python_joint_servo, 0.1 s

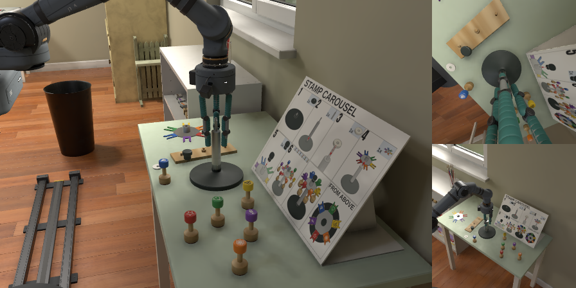R joints 12 1 55 75 -16 58 -132, 659 -140 116, 0 -1 -100, 97 23 0, 33. Torso joints 822. Camera 406 -1123 570, 23 88 -42, 97 -25 -1
arm.servo_j([0.218, 0.010, 0.964, 1.302, -0.284, 1.021, -2.298])
arm.gripper.move(0.033)
torso.move(0.822)

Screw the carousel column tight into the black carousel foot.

arm.servo_j([0.266, -0.055, 0.960, 1.310, -0.279, 1.012, -2.654])
arm.gripper.move(0.021)
